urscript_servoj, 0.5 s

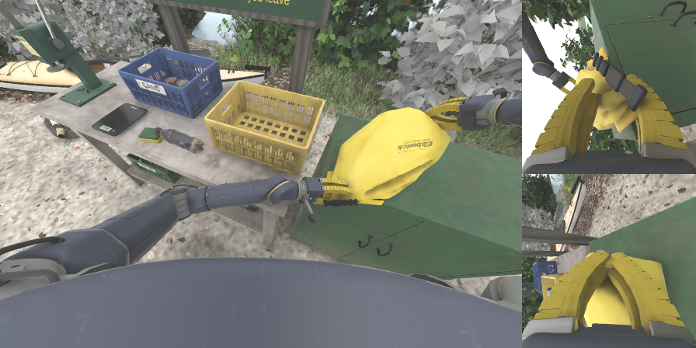R joints 54 79 -57 86 -88 47 -149, 652 -602 1056, 71 29 -64, -43 -54 -73, 0. L joints 39 12 -79 108 -149 27 -91, 388 -275 928, 9 -97 -21, -5 21 -98, 43. Camera 91 2 1473, 56 2 -83, 3 -100 0
servoj([0.9453, 1.3858, -0.9871, 1.5034, -1.5280, 0.8201, -2.6022]) # right
rq_move(255) # right
servoj([0.6823, 0.2012, -1.3863, 1.8800, -2.6025, 0.4782, -1.5959]) # left
rq_move(156) # left

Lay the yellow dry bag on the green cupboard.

servoj([0.9623, 1.3426, -0.9757, 1.3974, -1.5014, 0.8747, -2.7017]) # right
servoj([0.6812, 0.2238, -1.3827, 1.9153, -2.6106, 0.5077, -1.5944]) # left
rq_move(69) # left
